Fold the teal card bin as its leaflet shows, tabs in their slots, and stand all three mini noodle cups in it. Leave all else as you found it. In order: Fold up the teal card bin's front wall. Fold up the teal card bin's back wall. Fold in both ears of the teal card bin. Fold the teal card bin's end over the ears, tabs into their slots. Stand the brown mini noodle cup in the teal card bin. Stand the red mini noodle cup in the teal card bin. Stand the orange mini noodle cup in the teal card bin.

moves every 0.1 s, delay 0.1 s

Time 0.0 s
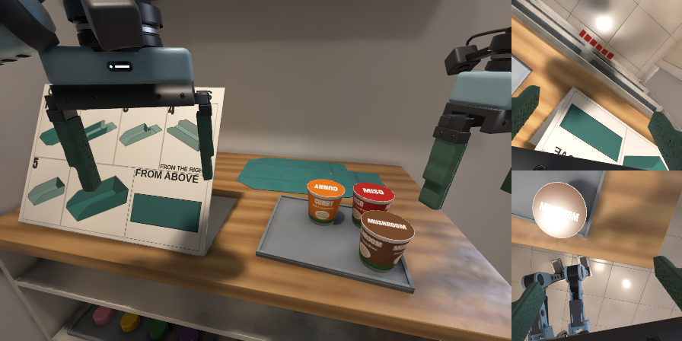C525 R563535303501600500598499522110e619493253 L471530305500600499402500478110e417510264 E488525

hold
E491502
E467506
E433512
E400518
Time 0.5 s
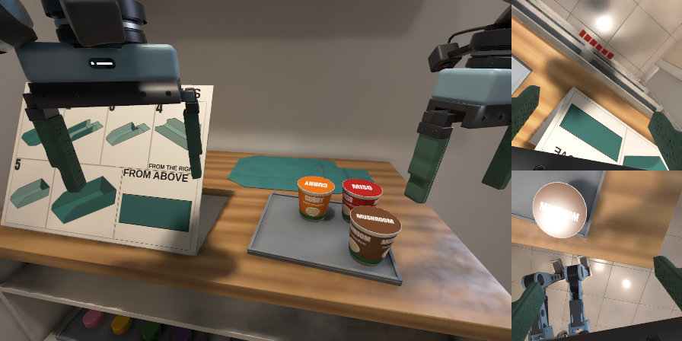C526 R557535307501600500596499529110e617493261 L466530303500600500404500471110e414510258 E484526

E377523
E369525
E377523
E401518
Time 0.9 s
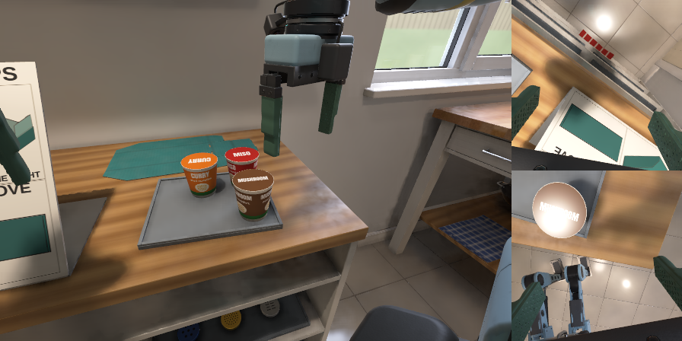C532 R510532325501600501570499571110e585491314 L432528277500600500430500428110e409508212 E455531

E435512
hold
hold
hold
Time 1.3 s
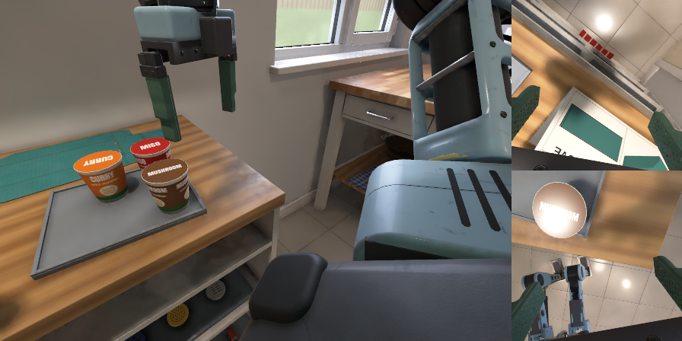C535 R482531324501600501547499588110e557489334 L421527256500600500453500412110e417506188 E438534

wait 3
E501500
E512501
E537502
E569504
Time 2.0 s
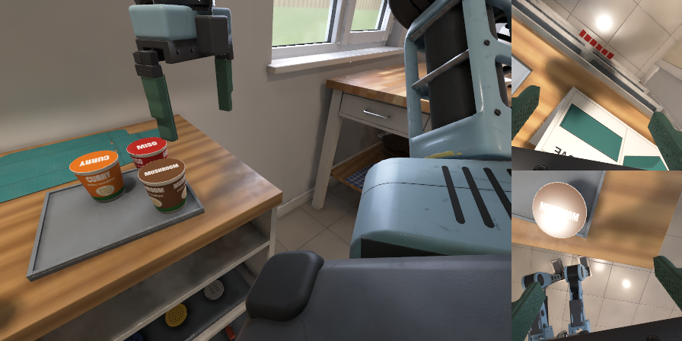C535 R482531324501600501547499588110e557489334 L421527256500600500453500412110e417506188 E438534

E602506
E627508
E643509
E646509
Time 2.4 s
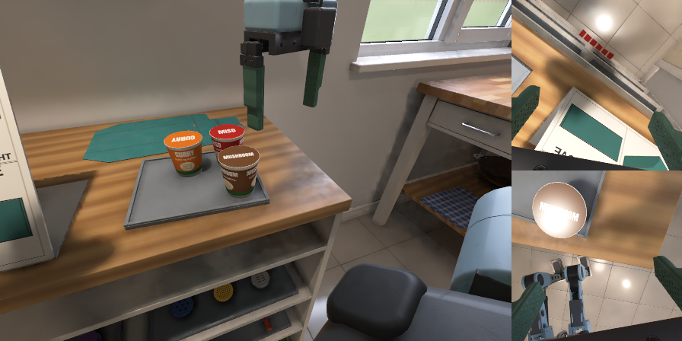C536 R519531324501600500576499565110e592489307 L437526283500600500424500435110e409506221 E460535

E637508
E614507
E582505
hold
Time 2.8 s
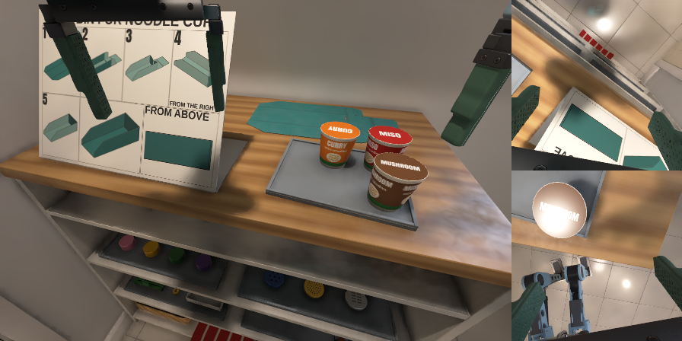C538 R570530298501600500599499512110e621488242 L479525309500600499401500488110e421505274 E494537

hold
hold
hold
hold
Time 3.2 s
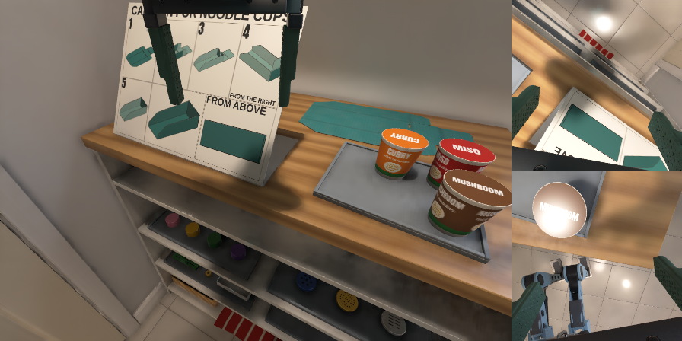C539 R581529286501600500600499496110e622488223 L493525312500600499400500504110e430505286 E503538

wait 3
B502497498
B504492496
B506486493
B508481490
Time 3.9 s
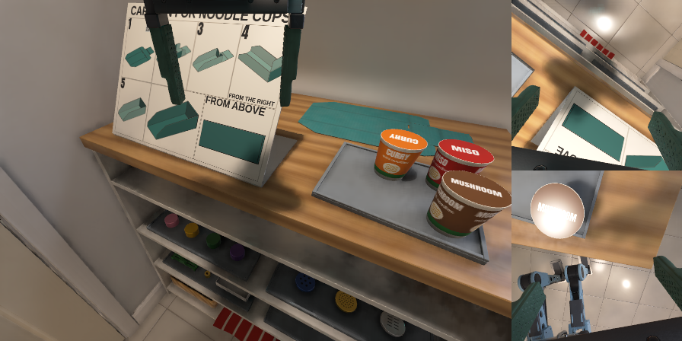C539 R581529286501600500600499495110e623488222 L493525312500600500400500504110e430505286 E503538

B510476488
B512473486
B514469484
B515467482
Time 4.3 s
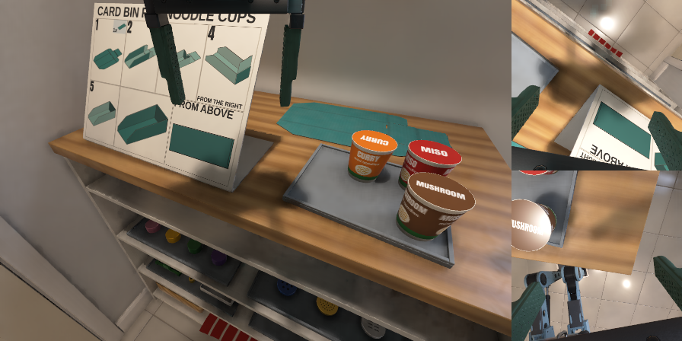C539 R581529286501600500600499495110e622488222 L493525312500600500400500504110e430505286 E503538

B515465482
B516464481
B516462481
B516463481
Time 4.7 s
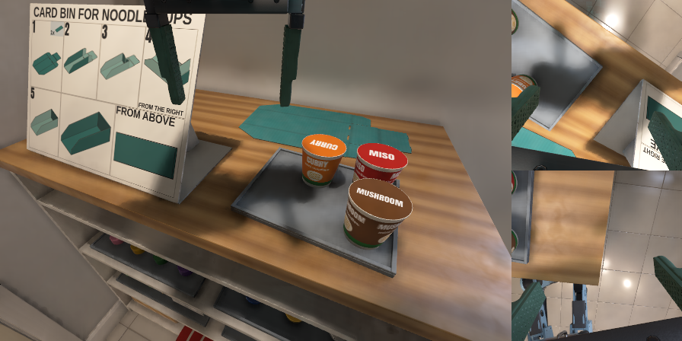C539 R581529286501600500600499495110e622488222 L493525312500600500400500504110e430505286 E503538

B516464481
B515466481
B514467483
B513470485
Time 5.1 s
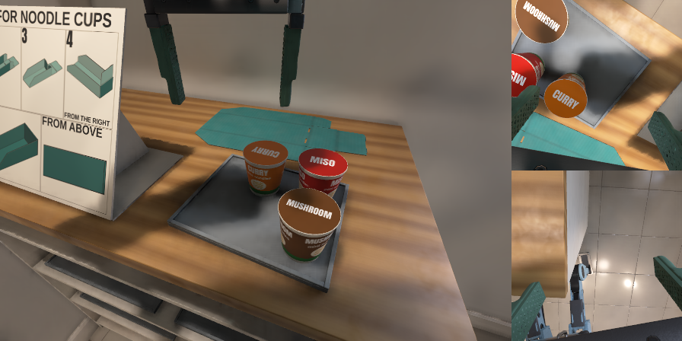C539 R581529286501600500600499495110e622488222 L493525312500600499400500504110e430505286 E503538

B512474486
B510478488
B507483491
B505488494
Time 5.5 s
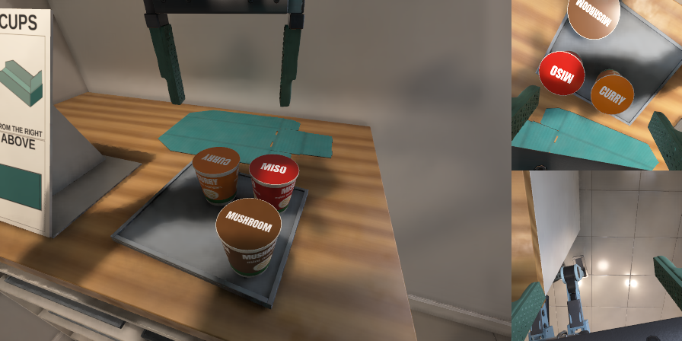C539 R581530286501600500600499495110e622488222 L493525312500600499400500504110e430505286 E503538

B503493496
hold
hold
hold
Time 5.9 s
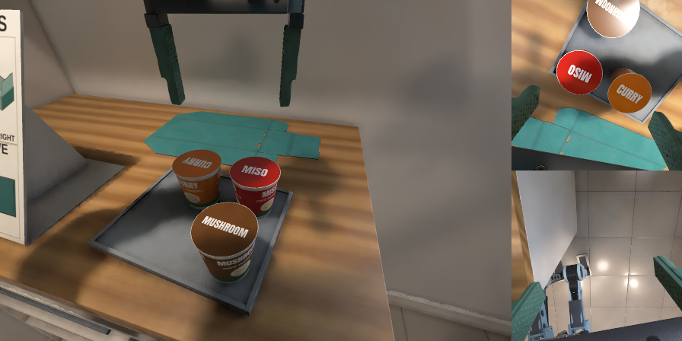C539 R581530286501600500600499495110e622488222 L493525312500600499400500504110e430505286 E503538

hold
hold
hold
hold
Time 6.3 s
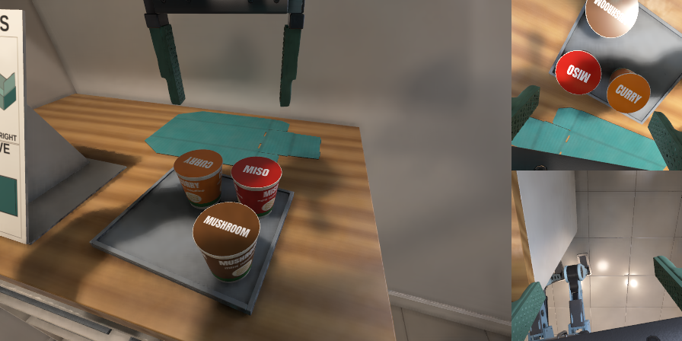C539 R581529286501600500600499495110e622488222 L493525312500600499400500504110e430505286 E503538

R504503495501498501496 L500502503500504500495
R509508488501495501487 L500504508499510500482
R518515478502491502500 L500508515499518500500e504505503
R524520470504488503489 L499511521499525500485e505500501
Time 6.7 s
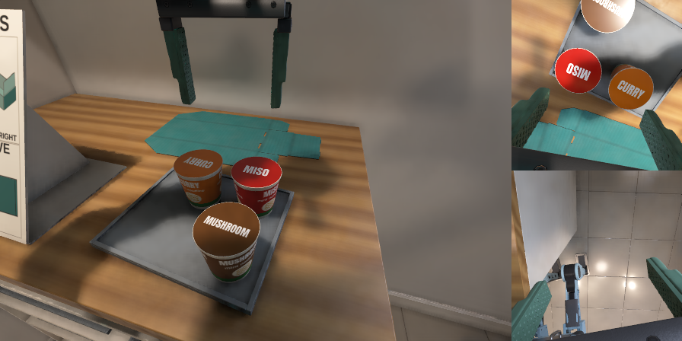C539 R583531283500600501600500499097e625490220 L493526313500600499401500511092e430506286 E503538

R528523464505486503500 L499513524499529500500e506498500
R529524463505485503490 L498513526499532500484e509502502
R526527466505484503500 L498514528498533500500e513508504
R520530474506485503491 L497515527498533500484e514511506
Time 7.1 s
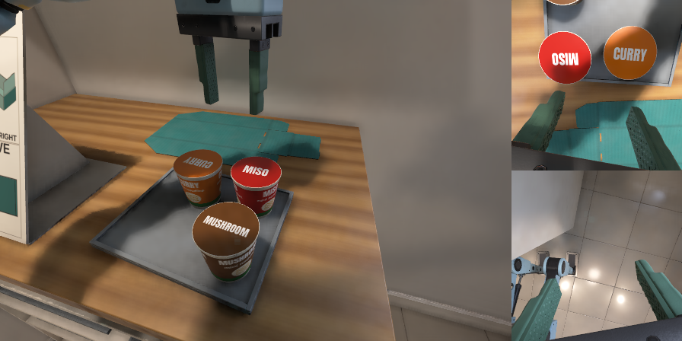C539 R595542267494599509597504522076e641514209 L492532325499600497417501555062e433506287 E503538

R509535489507486503500 L494517525498533499500e509512506
R497539504509487504491 L491518522498533499484e504511504
R487543515510487504500 L487519519498533499500e499507502
R483546522511487504492e495546498 L484520517499533498484e493507504
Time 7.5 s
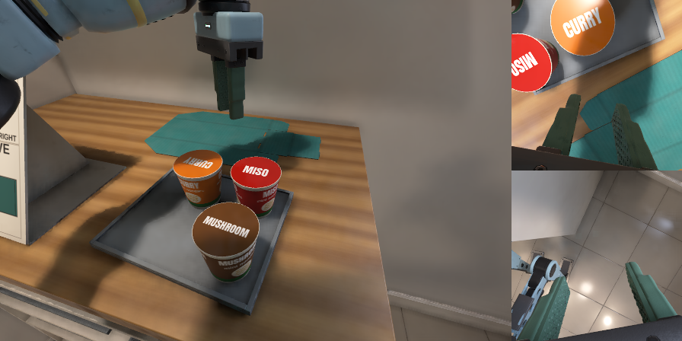C539 R597557265485597519590505542058e646548209 L489539335498600493453505588032e437511289 E503538

R482546525512488504500e492540493 L482519515498533498500e491511503
R481545525513489504492 L482520515498533498489e494511505
R480540526513489504500 L483519515498531498500
R480533527512489503494 L485517513498527498495
